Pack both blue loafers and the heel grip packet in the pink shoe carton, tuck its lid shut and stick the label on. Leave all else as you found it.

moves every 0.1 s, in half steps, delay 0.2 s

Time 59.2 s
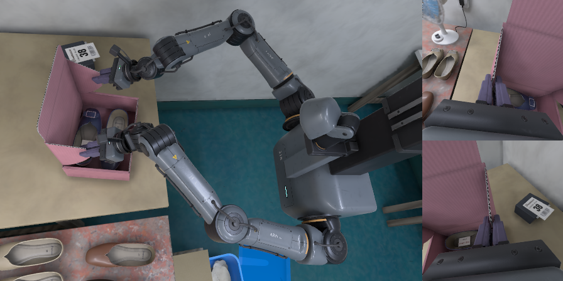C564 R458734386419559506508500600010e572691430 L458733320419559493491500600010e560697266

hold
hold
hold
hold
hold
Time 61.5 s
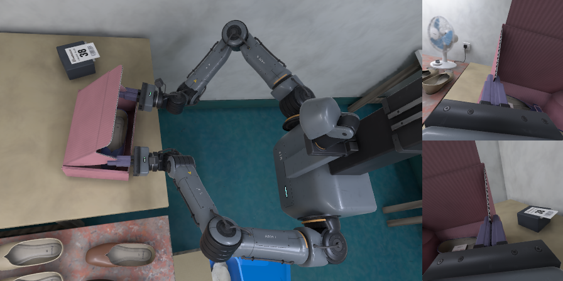C564 R475752386400497507507505600006e578711440 L475753320400495493493494600002e558704257

R502506498500500502500 L502504500
R500504498
hold
R502502500500500500500
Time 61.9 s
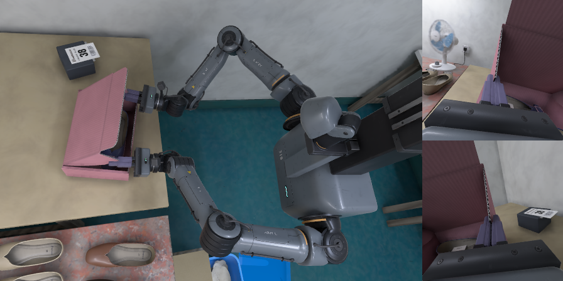C564 R476753387401492507507506600006e576716437 L476754320401490492493493600002e558705260

hold
R502502498
hold
R502502498500500500518
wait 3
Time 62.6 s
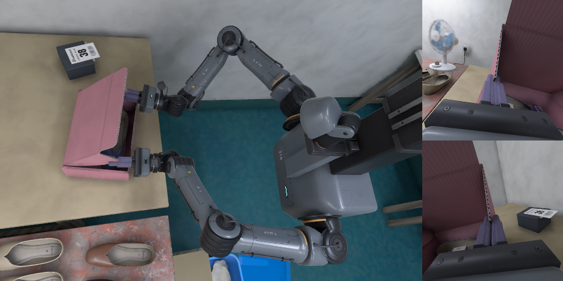C564 R476753387401492508507506600006e576716437 L476754320401491493493493600002e558705260

hold
hold
hold
R509502496502498500500
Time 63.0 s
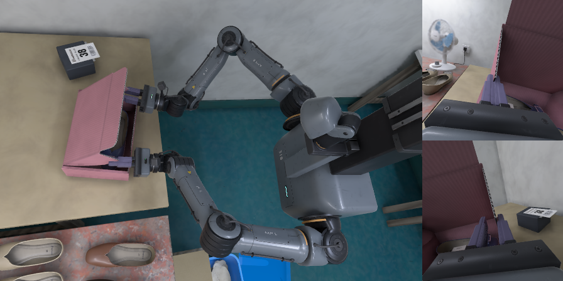C564 R476754387401492508507506600024e576716437 L476754320401491493493493600002e558705260

R524504495e510518508
R539504498500500498500e526530520
R552500503497502497500e535530526
R543484518489506495500e544520532
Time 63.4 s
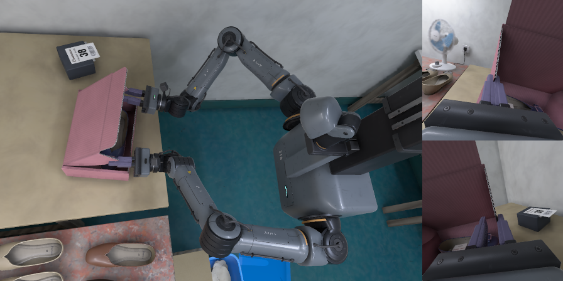C564 R480754386401492507506505600024e577718438 L476754320401491493493493600002e558705260

R523466534481508492500
R506454546474510488500
R497448551470510485500
R494452544472510486500
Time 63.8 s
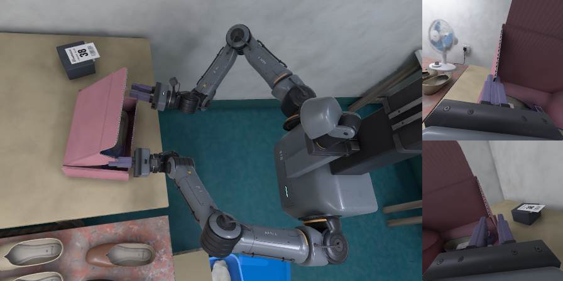C564 R487749391401499512512515598024e586721445 L476754320401491493493494600002e558705260

R494460536476510489500
R492466525478508489500
R490470516476508487500
R489472514476508487500
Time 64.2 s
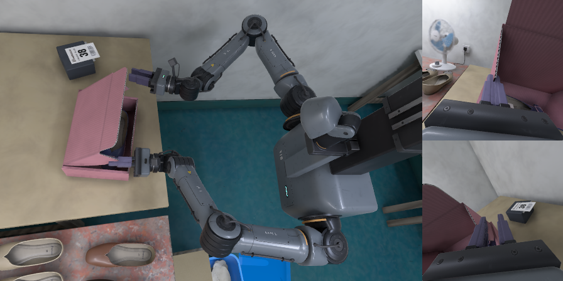C564 R485738401403512519522535591024e600713454 L476754320401491493493494600002e558705260

R486470515476510487500
R484468515474510486500
R484466515473512484500
R484464515471514483500
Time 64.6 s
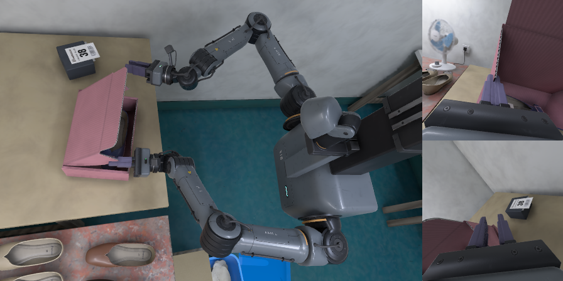C564 R482731403405523522531547583024e599711453 L476754320401491493493494600002e558705260

R481464510471514483505
R479464503471512483500
R476464497471512483512e451464464
R473462492471512483500
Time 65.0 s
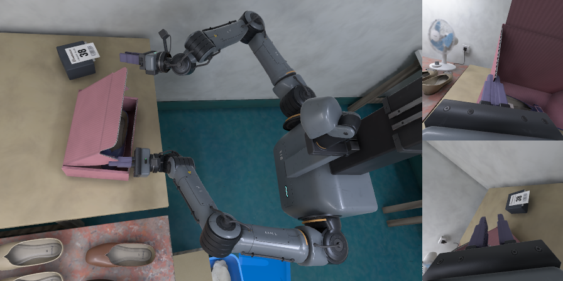C564 R477722406412541523545561565024e587705446 L476754320401491493493494600002e558705260

R472460490470512485507
R472462488469514485500e457458454
R476464480471514483503e464444451
R483470467472512486500e468448452
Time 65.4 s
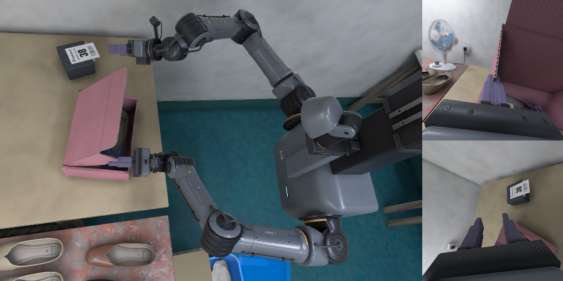C564 R472714404418554520557567547043e579699440 L476754320401491493493494600002e558704260

R490478451472510486500e474450453
R497490432470512485500e477444448
R502494416470512485500e478442442
R503494411470512485500e482444441
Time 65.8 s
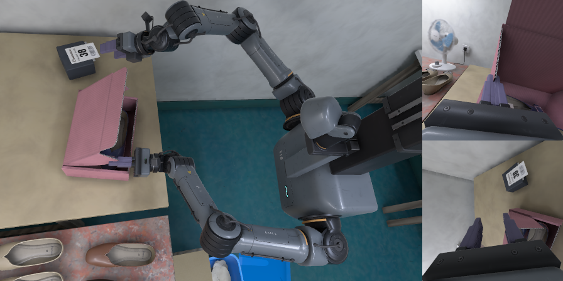C564 R468708392428569513569568523046e571684426 L476754320401491493493493600002e558705260

R503494413472512486500e487448440
R503496415476510489500e488456442
R501498410483506492500e491460441
R501498404491502496500e494456435
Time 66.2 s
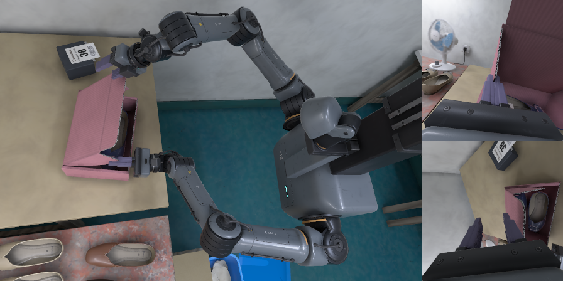C564 R469707373437577503577563503046e568673413 L476754320401491493493494600002e558705260

R501500404e497456430
R503502404e500458426
R508510420500500500500e504464437
R518520447e505480468
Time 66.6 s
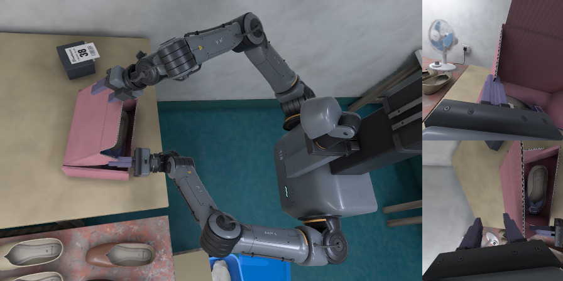C564 R469707351438579501579562499046e567664397 L476754320401491493493494600002e558705260

R525532471e502498500
R527544490
R527552498
R525562499
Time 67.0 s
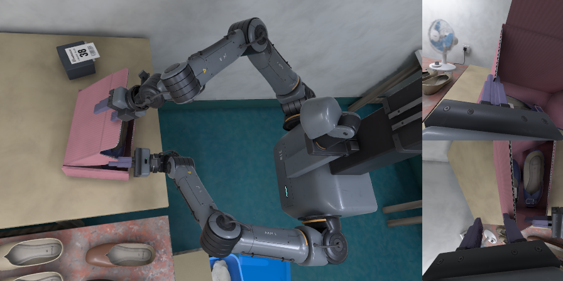C564 R473712343438578501578562499046e568661394 L476754320401491493493494600002e558705260

R512570501
R498566500
R490556500
R485550501
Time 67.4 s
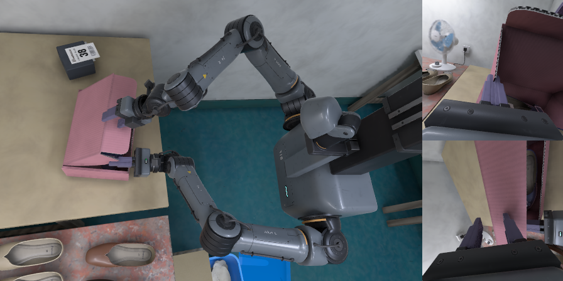C564 R476723343438578501578562499046e567665399 L476754320401490492493493600002e558705260

R485544501
R487534501
R489522502
R493514503
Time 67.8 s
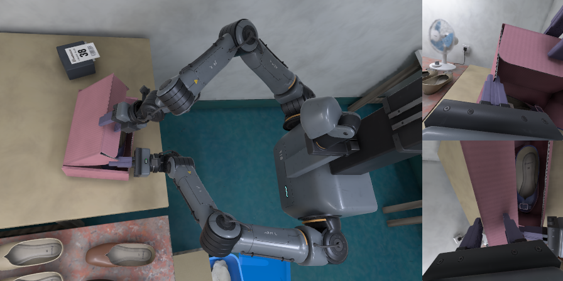C564 R473732343438579501579562499046e563670398 L476754320401491493493493600002e558705260

hold
hold
L502502500501500496522
hold
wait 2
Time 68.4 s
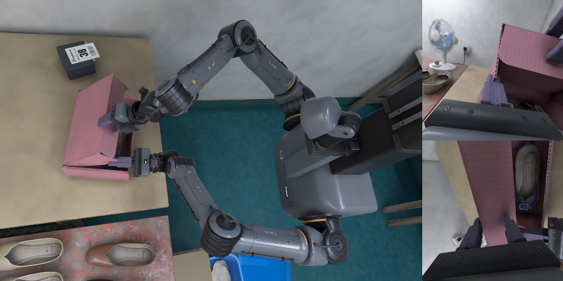C564 R473732343438579501579562499046e563670398 L476754320401491493493493600002e558705260

hold
hold
L502500500
L514502501
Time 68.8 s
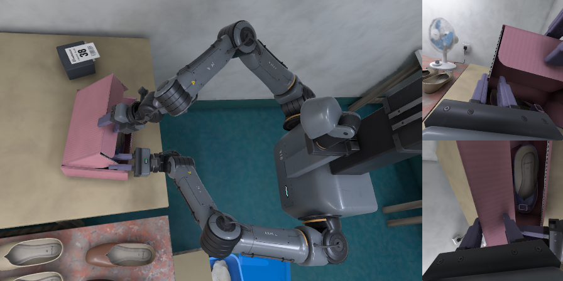C564 R473733343438579501579562499046e563671398 L476754320401492493493493600024e558705259

L533502501
L543506499498504498500
L546508496497506493500
L531506490495512485500
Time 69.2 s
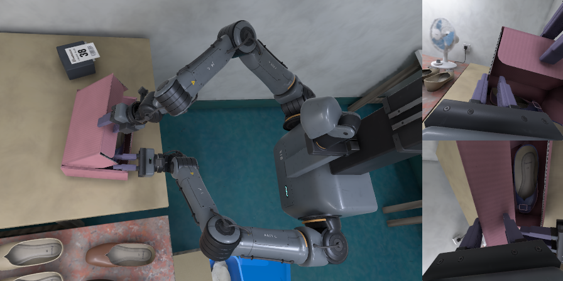C564 R473733343438579501579562499046e563671398 L482755320400494494494494600024e558706256

R498506500500500502500 L514510483493520476500
R502510500501500506500 L503510478493522474500
R508516502500500510500 L503510478492522472500
R512520503499500512500 L507510479492522472500
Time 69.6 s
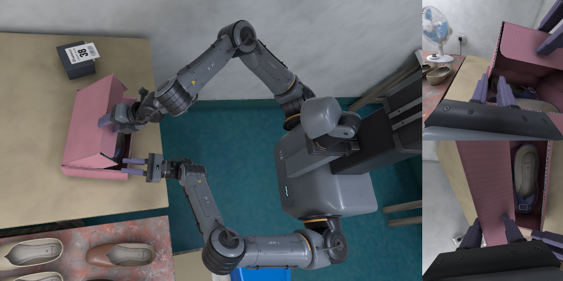C564 R473734343437577501577563499046e563671399 L487757317401509507507498600024e559696247

R512522503501500513500 L507510479493522474500
R510520502501500513500 L504512482495518476500e521450472
R508516502500500510500 L503514486496516481500e513480462
R503510503 L501520494496510489500e502510464
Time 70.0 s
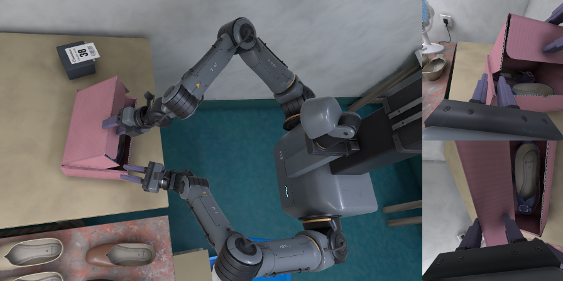C564 R476737343430571501571570499047e564673403 L488760313407529521522500598024e564681242

R500506502 L498526500499504496500e495528476
L497526503e493534486
L498518502e494528490
R503512503501500506500 L498512500e497514495
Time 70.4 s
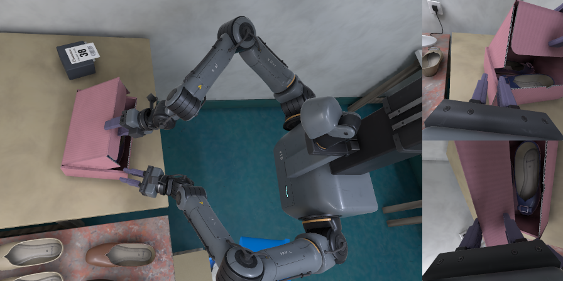C564 R477738343428570501570572499047e564673404 L488764312409534525527500596024e563686236

R510522502501500513500 Le498508500
R516532503502500519500
R520540502501500525500
R522544503500500527500
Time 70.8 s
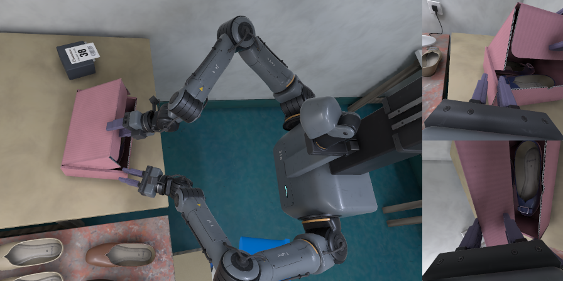C564 R479742343422563501563578499047e564675406 L487765312409533525527499596024e563688235

R520546502500500529500
R516546502500500529500
R514546503500500527500
R512540503501500523500e486524489
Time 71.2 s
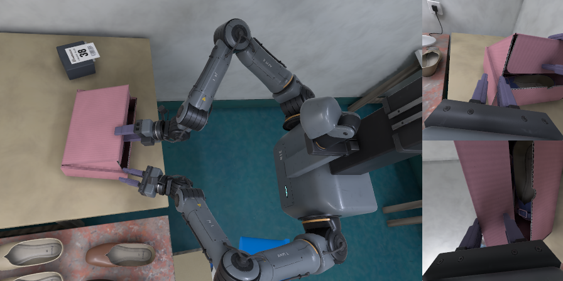C564 R483750343412547501547588499047e562679408 L487765312409533525527499596024e563688235

R510532502502500517500
R506520501501500506500
R506510501500500492500
R508506502501500478500 L505510497
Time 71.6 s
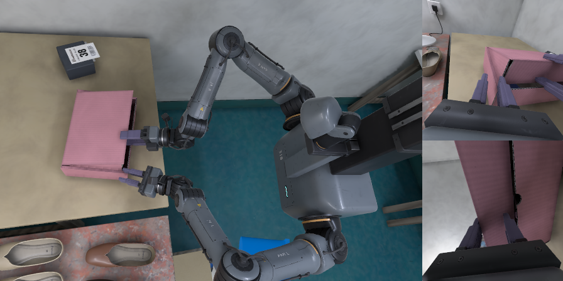C564 R486757343406534501534594500047e559685406 L487765312409533525527499596024e563688235

R510504502501500469500 L507506495e502510484
R512504501499500467500 L518492484e508514457
R512504501499500467500 L529474470497502497500e518502438
R513508499501500469500 L535460463497508495500e530482431
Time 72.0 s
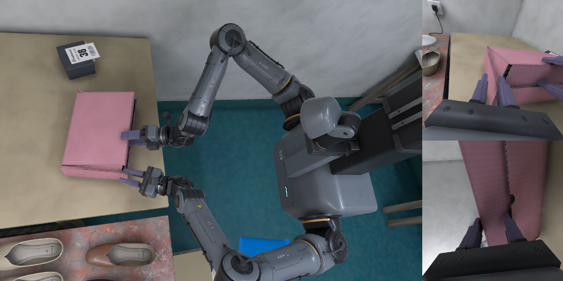C564 R488759343415553500553585499047e560684408 L489764311409534525527499596024e564689230

R515516499500500473500 L538460459496514491500e541482417
R515526499500500480500 L541462456495518487500e550478413
R512536501501500488500 L541466456495522487500e556482414
R508538500499500494500 L534472465496520489500e551496425
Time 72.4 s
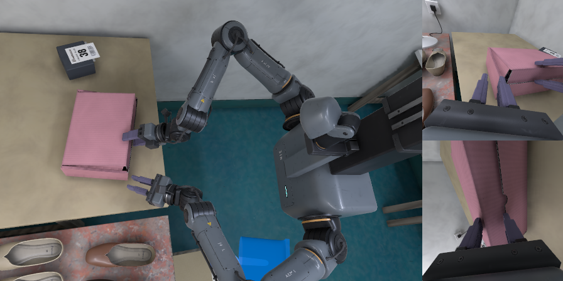C564 R490761343426567500567574499047e561683408 L497756303413539531534500594024e569687218

R506536499 L526480475496514491500e538502449
R504530501 L515490487497508493500
R504526501 L503496497
R502522500500500502500
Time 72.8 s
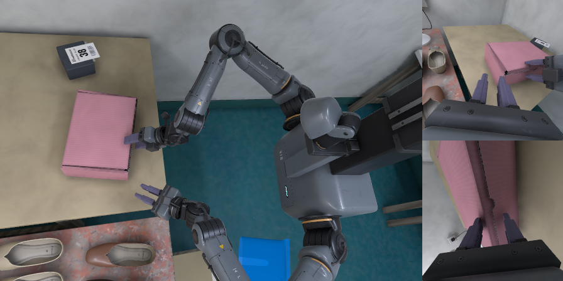C564 R492769343429570500570571499047e560686407 L503751296421546540546500589024e580685202

R502520500
R500516500502500502500
R500510500
R500506500
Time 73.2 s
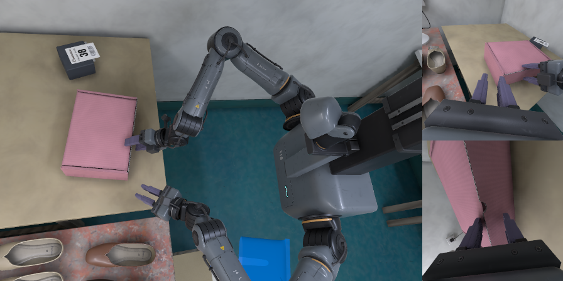C564 R492774343428569501569572500046e558689407 L504751296422547541546500589024e581684201

R500506500
hold
hold
R504498501
R510488500
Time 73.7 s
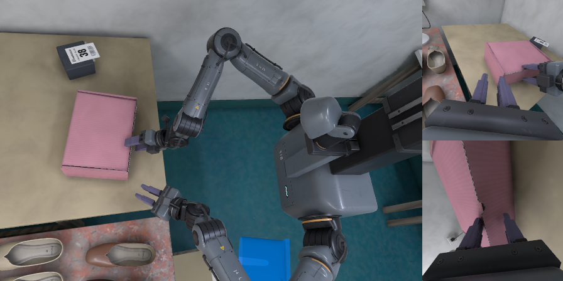C564 R492774343427568501568573500047e558689407 L503751296422547541546500589024e581684201

R518472502
R521462507500500502500
R521460523499498504500e522474529
R522462542501496506500
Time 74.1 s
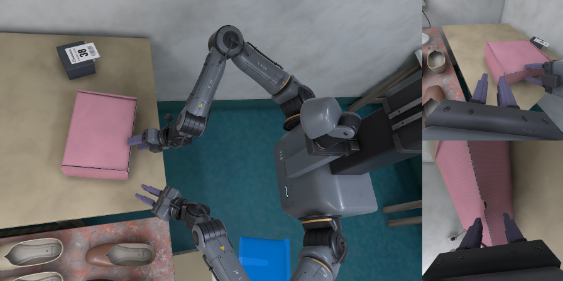C564 R496769344427568500568573499046e560686409 L504751296422547541546500589024e581684201

R518474567500494510500
R514486585499492512497
R511492590499492514500
R507494590499492514500e593556615
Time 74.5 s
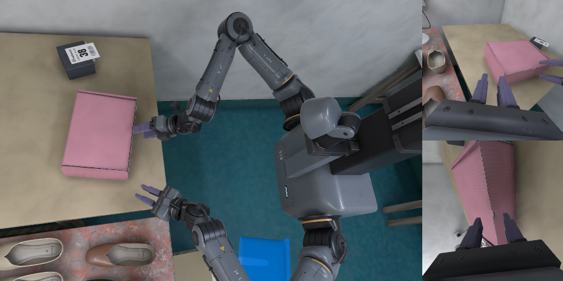C564 R499762358422563497563578502046e571686426 L503751296422547541546500589024e581684201

R506494592500492516500e611568611
R509496596500490516500e629580602
R509494598500490516500e640578582
R509492600500490516497
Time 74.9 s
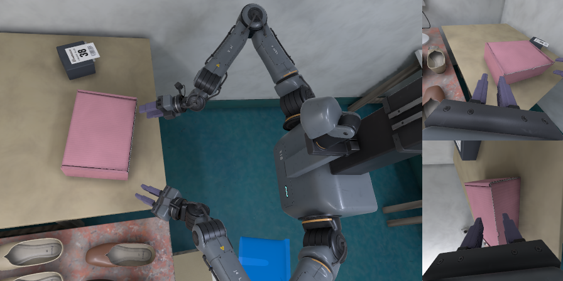C564 R501761376417555493555584505043e587696445 L503750296422547541546500589024e581684201

R507492598498490516500
R503494597498490516500
R490498590501492515500
R476500581501492513500
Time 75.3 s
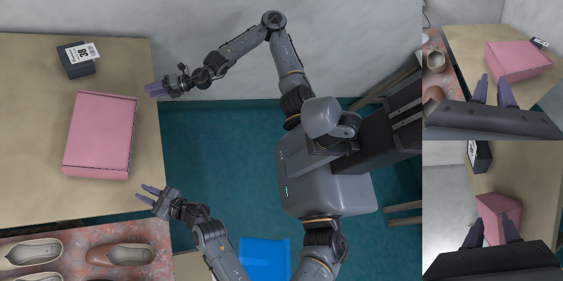C564 R503760401411544486543590509040e622712460 L504751296422547541546500589024e581684201

R457506574499494512500
R441510573500496510500
R432512569500496508500
R428512568500496508500
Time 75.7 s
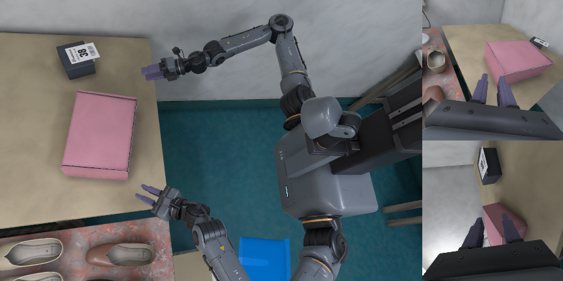C564 R496761416409536482535593511040e626713461 L504751296422547541546500589024e581684201

R430512566501496506500
R435514563499496506500
R432514565498496508500
R430516566500496508500
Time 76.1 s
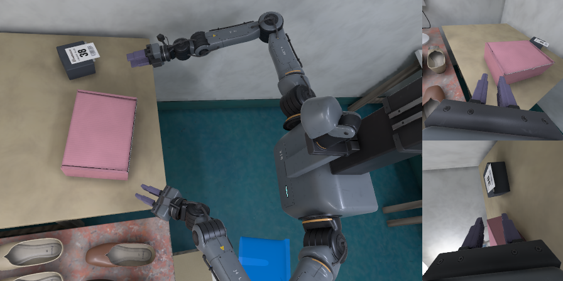C564 R478763433407531478528595512040e611712458 L504751296422547541546500589024e581684201

R430518558501498506500
R435522545501498504500
R447526525499498504500
R461528510
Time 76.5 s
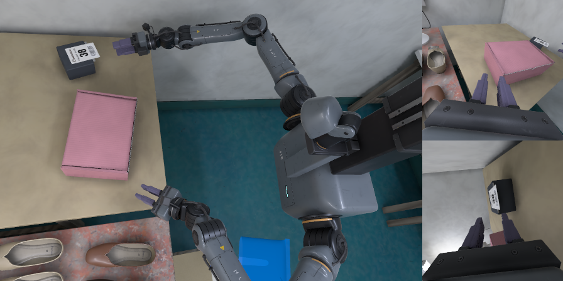C564 R464767445407526475524596513040e599713453 L503751296422547541546500589024e581684201

R475524501
R484516498
R492508498
hold
